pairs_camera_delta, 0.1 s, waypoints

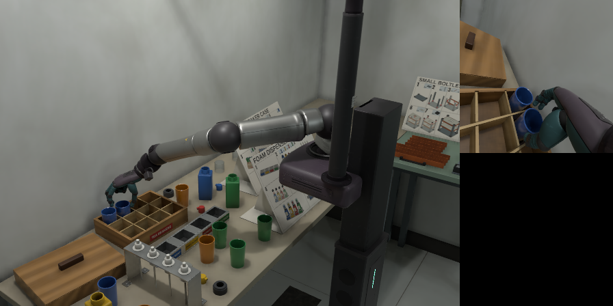R -397 184 1778, -17 90 41, -98 -11 -15, 56, tips 15 11 124, 24 82 126, 6 82 125, -10 40 64, -21 39 58. Base. Camera 1026, 0 -90 -43

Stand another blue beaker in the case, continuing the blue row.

position x=-1 y=-14 z=-12 rotation rx=+0.0 ry=+0.0 rz=-0.1 grip=-1 thumb thumb_x=+0 thumb_y=+1 thumb_z=+0 index index_x=+0 index_y=+0 index_z=+0 middle middle_x=+0 middle_y=+0 middle_z=+0 ring ring_x=+0 ring_y=+0 ring_z=+1 little little_x=+0 little_y=+0 little_z=+1 | base forward=+0 left=+0 turn_left=+0.0
